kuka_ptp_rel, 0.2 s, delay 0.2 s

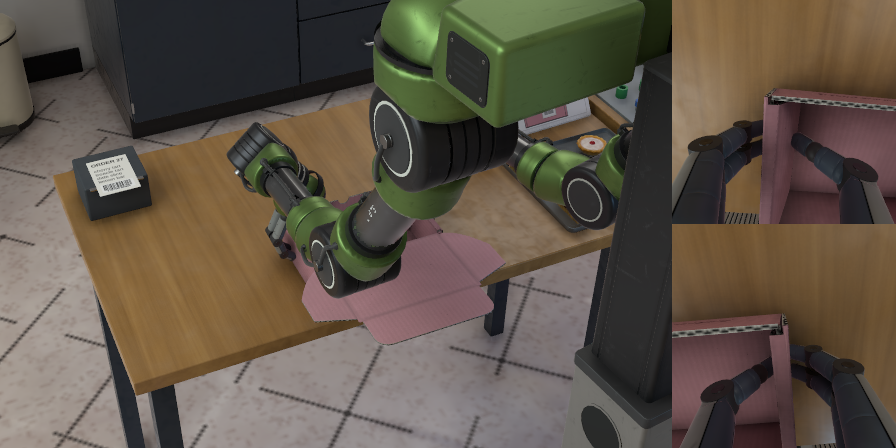R joints -7 20 72 38 -82 99, 597 -95 823, 3 -2 -100, -10 -100 2, 5, tips 0 -11 144, 12 11 145, -12 11 145. L joints -3 26 63 40 -91 86, 622 122 834, 3 0 -100, -11 -99 0, 20, tips 0 15 141, 12 -22 144, -12 -22 144. Torso joints 676. Base. Camera -666 764 2009, 69 -38 -62, -49 -87 -1

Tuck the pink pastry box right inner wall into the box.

R: PTP_REL {A1 0.00, A2 0.13, A3 -0.23, A4 0.01, A5 0.04, A6 -0.04}
R: GRIP(0.6)
R: SET_thumb({thumb_x 0.0, thumb_y -1.1, thumb_z 0.5})
R: SET_middle({middle_x 0.0, middle_y 1.3, middle_z 0.4})
L: PTP_REL {A1 -0.06, A2 0.12, A3 -0.44, A4 -0.10, A5 0.35, A6 -0.22}
L: GRIP(4.0)
L: SET_thumb({thumb_x 0.0, thumb_y 6.2, thumb_z 2.3})
L: SET_index({index_x 0.0, index_y -6.9, index_z 2.2})
L: SET_middle({middle_x 0.0, middle_y -6.9, middle_z 2.7})
